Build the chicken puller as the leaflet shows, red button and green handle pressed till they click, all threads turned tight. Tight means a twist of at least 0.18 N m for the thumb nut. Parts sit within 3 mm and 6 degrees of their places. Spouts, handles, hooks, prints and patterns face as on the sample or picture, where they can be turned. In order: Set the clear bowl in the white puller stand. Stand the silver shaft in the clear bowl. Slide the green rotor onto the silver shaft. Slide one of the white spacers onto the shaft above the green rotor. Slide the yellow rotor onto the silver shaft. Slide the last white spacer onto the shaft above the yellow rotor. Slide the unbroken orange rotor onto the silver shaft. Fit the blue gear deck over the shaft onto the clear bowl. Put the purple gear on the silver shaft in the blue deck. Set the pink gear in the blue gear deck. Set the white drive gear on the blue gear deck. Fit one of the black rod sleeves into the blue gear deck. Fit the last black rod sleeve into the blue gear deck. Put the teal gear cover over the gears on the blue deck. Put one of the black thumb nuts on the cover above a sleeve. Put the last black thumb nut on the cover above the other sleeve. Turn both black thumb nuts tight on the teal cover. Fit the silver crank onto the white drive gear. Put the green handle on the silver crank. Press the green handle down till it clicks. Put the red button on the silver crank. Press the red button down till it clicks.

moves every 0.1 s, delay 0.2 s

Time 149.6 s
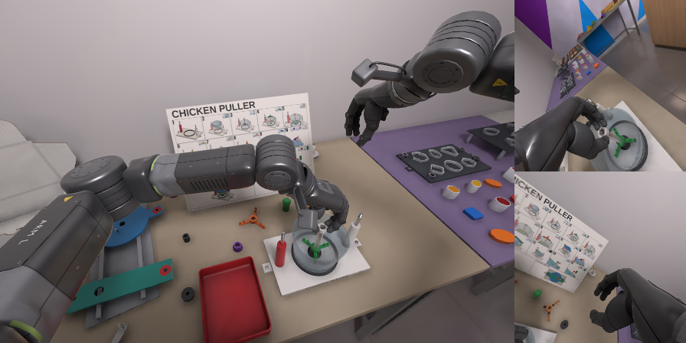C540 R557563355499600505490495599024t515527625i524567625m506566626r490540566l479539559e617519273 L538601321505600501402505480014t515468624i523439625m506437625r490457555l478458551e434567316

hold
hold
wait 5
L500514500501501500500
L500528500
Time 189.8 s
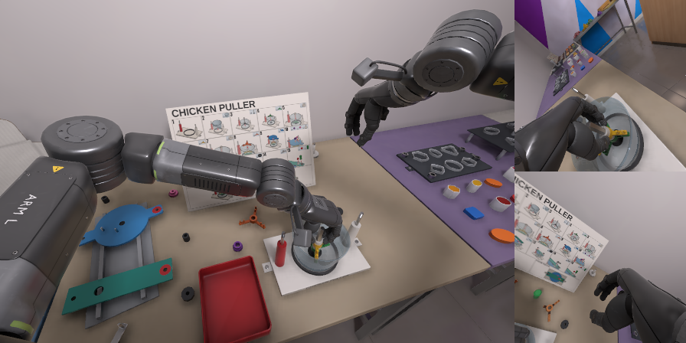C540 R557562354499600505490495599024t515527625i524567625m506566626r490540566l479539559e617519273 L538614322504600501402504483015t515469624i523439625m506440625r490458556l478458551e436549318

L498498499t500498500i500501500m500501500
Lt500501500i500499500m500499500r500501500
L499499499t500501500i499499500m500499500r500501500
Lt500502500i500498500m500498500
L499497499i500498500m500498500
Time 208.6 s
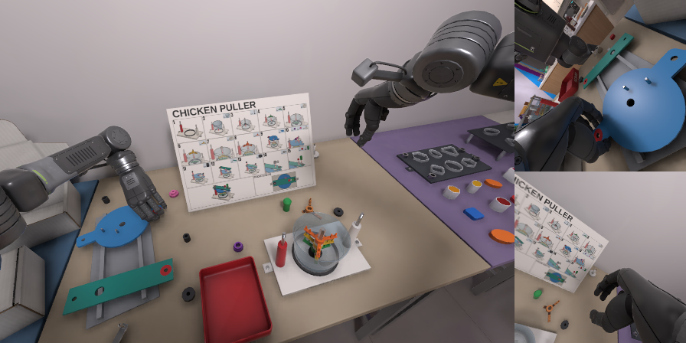C540 R557563354500600505490495599024t515527625i524567625m506566626r490540566l479539559e618519273 L422628352520597510454500589029t516473624i520430625m504430625r487435622l472434610e394565298

L500489499
L500486499
L500486498t502463483r500504499
L501488499
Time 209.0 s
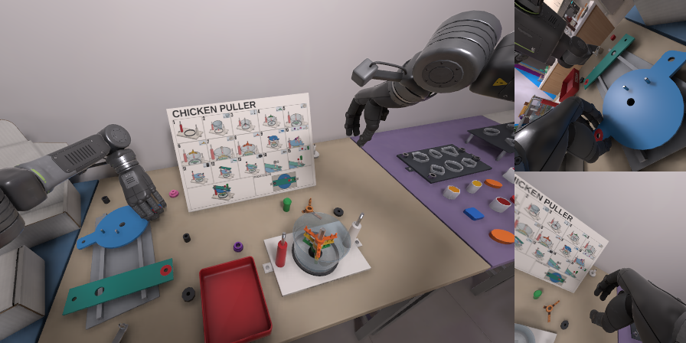C540 R557563354500600505490495599024t515527625i524567625m506566626r490540566l479539559e618519273 L422626352520597510454500589028t517474624i520430626m504431625r488436621l472434610e394564298

L501492499
L501496499500500500500
Lt500463484
hold
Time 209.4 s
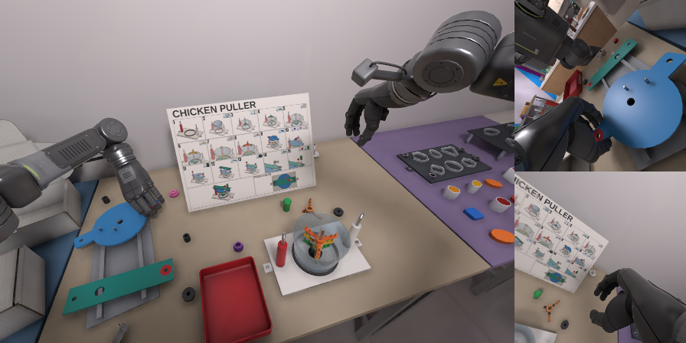C540 R557563354500600505490495599024t515527625i524567625m506566626r490540566l479539559e618519273 L422622352520597510454500589028t517473624i520430626m504431625r488436621l472434610e393562297

hold
L502490498500497500500
L504480497500493500500
L513469494500487501500e487486490
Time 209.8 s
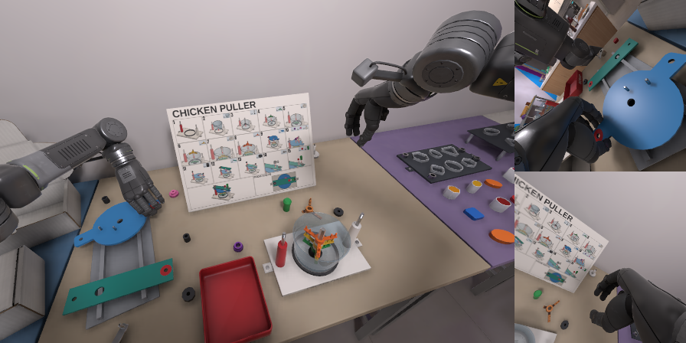C540 R557563354500600505490495599024t515527625i524567625m506566626r490540566l479539559e618519273 L422622352520597510454500589029t516474624i520430626m504431625r488436621l472434610e393562297

L522464490499480501500e482485483
L529465487499476501500e481487481
L533471486499474500500e482491480
L535476486499473500500e483491479
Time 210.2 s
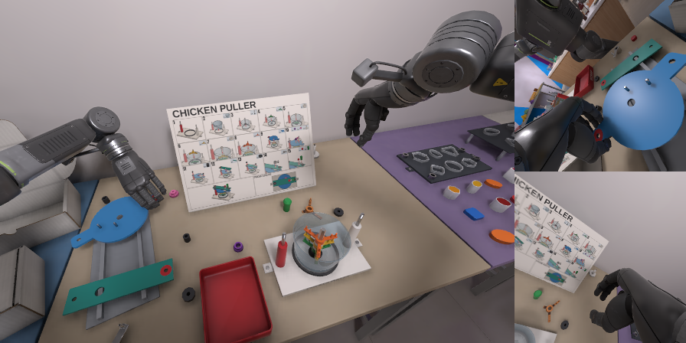C540 R557563354500600505490495599024t515527625i524567625m506566626r490540566l479539559e618519273 L427611350517598514438500579028t516474624i520430626m504431625r488436621l472434610e387558293

L534479486500472500500
L532483486499473500500
L531485487499473499500t500463484
L531486488500472500500
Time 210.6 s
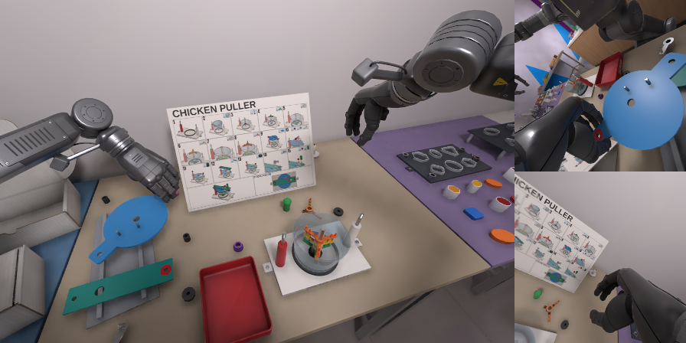C540 R557563355500600505490495599024t515527625i524567625m506566626r490540566l479539559e618519273 L440601345510598519413500549028t516474624i520430626m504431625r488436621l472434610e380554285

L530487488500473500500
L531488487499473499500
L530489487499472499500
L531490488499472499500
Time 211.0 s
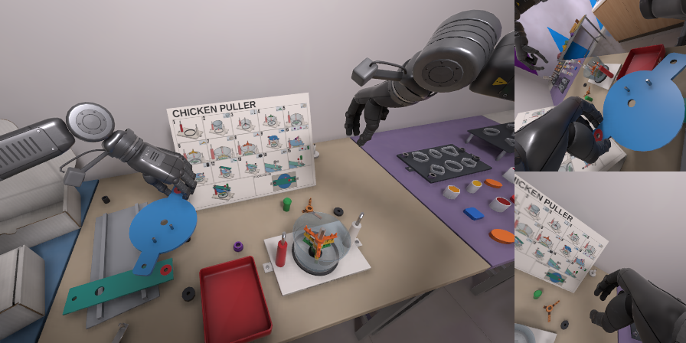C540 R557563355500600505490495599024t515527625i524567625m506566626r490540566l479539559e618519273 L453595341502598521401500512029t515474624i520430626m504431625r488435621l472434610e377552280

L530490488499473499500e507487510
L530491488499472499500
L530491488499472499500
L530492488499472499500
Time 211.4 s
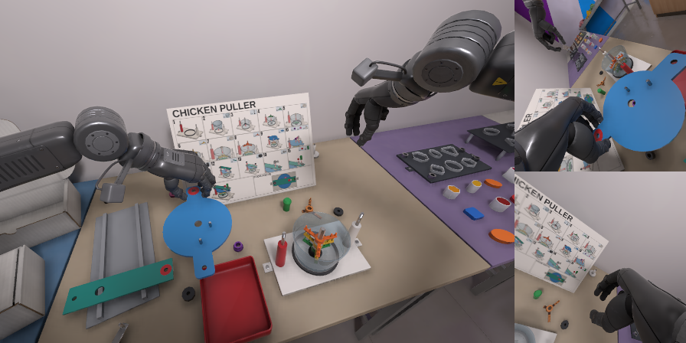C540 R557563355500600505490495599024t515527625i524567625m506566626r490540566l479539559e617519273 L465592336495598519404500472029t515474624i520430626m504431625r488435621l472434610e378548282

L531492488499472499500
L532492488500472499500
L532493488500472499500e542482535
L532493488500472499500e549480534
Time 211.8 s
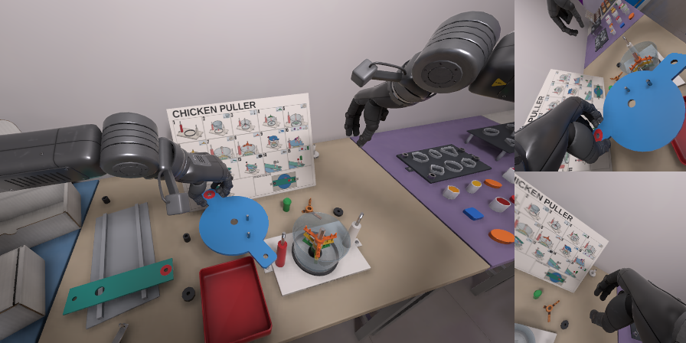C540 R557563355500600505490495599024t515527625i524567625m506566626r490540566l479539559e617519273 L478589331489598515422500437029t515474624i520430626m504431625r488435621l472434610e387543293

L533494487500473499500
L535495486500472499500
L536496485500473498500
L538498484500473498500e570486517
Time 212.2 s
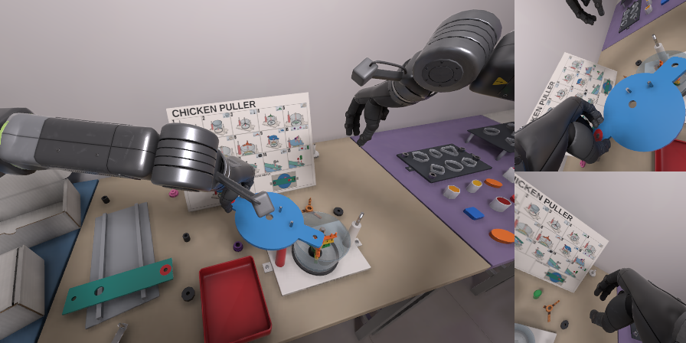C540 R557563355500600505490495599024t515527625i524567625m506566626r490540566l479539559e617519273 L491586326484598510453501412029t515474624i520430626m504431625r488435621l472434610e408535307

L540500484500474499500e573475507
L540505483500475499500e572472498
L538510484500478499500e566477492
L525512489500485499500e544488493
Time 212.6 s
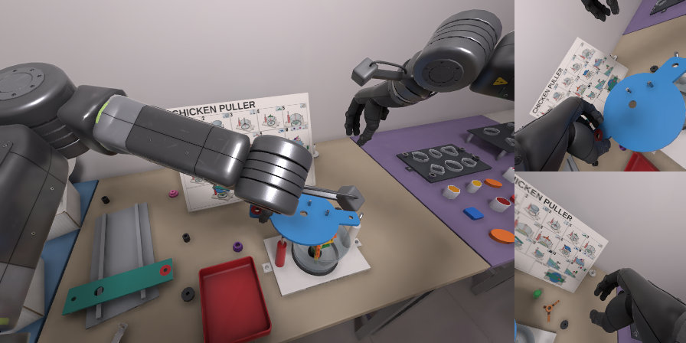C540 R557563355499600505490495599024t515527625i524567625m506566626r490540566l479539559e617519273 L507586320483599503490501400029t515474624i520430626m504431625r488435621l472434610e437528314

L511511495500492499500e524495495
L501508498500497499500e508500499
L498505499e503501500
L498501499500500499500
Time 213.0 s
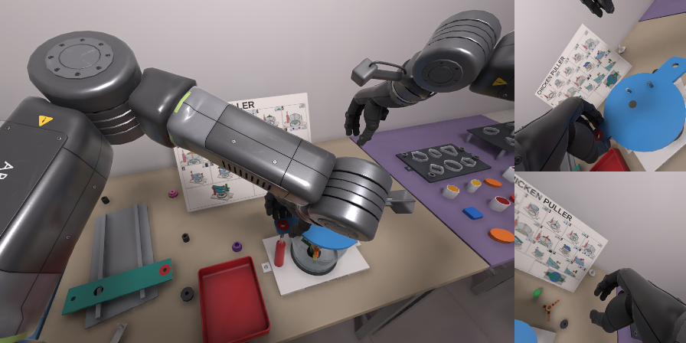C540 R556563355499600505490495599024t515527625i524567625m506566626r490540566l479539559e616519273 L518591316483599499514502401029t515474624i520430626m504431625r488435621l472434610e456522312

hold
hold
hold
hold
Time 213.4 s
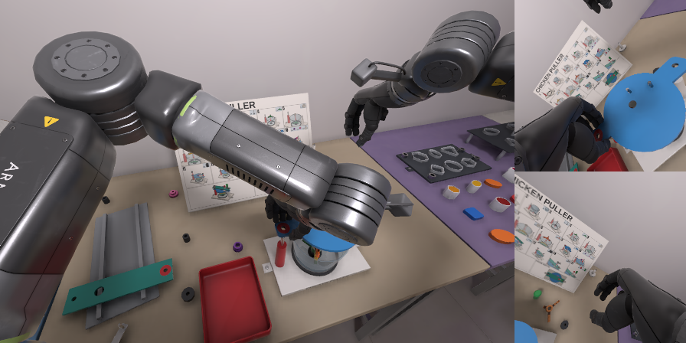C540 R557563355499600505490495599024t515527625i524567625m506566626r490540566l479539559e617519273 L518593315484599499515501401029t515474624i520430626m504431625r488435621l472434610e458522312

L497499499
hold
hold
hold
